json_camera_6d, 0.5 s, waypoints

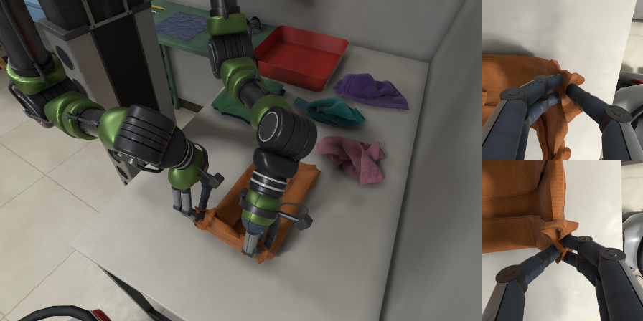R -92 106 613, 8 81 58, -53 53 -66, 0, tips 0 -10 146, 12 8 147, -12 6 147. L 37 165 562, 1 76 65, -53 56 -64, 2, tips 0 12 145, 12 -7 147, -12 -7 147. Base. Camera 659, 0 -65 -76
{"right": {"position": [-0.092, 0.106, 0.613], "rotation": [0.842, 0.255, -0.475, -0.533, 0.525, -0.663], "gripper": 0.000, "thumb": [0.000, -0.010, 0.146], "index": [0.012, 0.008, 0.147], "middle": [-0.012, 0.006, 0.147]}, "left": {"position": [0.037, 0.165, 0.562], "rotation": [0.849, 0.340, -0.405, -0.529, 0.557, -0.640], "gripper": 0.002, "thumb": [0.000, 0.012, 0.145], "index": [0.012, -0.007, 0.147], "middle": [-0.012, -0.007, 0.147]}, "base": [0.000, 0.000, 0.000]}

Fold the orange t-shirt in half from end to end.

{"right": {"position": [-0.055, 0.034, 0.620], "rotation": [0.841, 0.220, -0.494, -0.534, 0.480, -0.696], "gripper": 0.000, "thumb": [0.000, 0.004, 0.139], "index": [0.012, -0.003, 0.142], "middle": [-0.012, -0.004, 0.142]}, "left": {"position": [0.074, 0.094, 0.568], "rotation": [0.850, 0.309, -0.427, -0.527, 0.495, -0.691], "gripper": 0.000, "thumb": [0.000, -0.002, 0.140], "index": [0.012, 0.004, 0.142], "middle": [-0.012, 0.004, 0.142]}, "base": [0.000, 0.000, 0.000]}
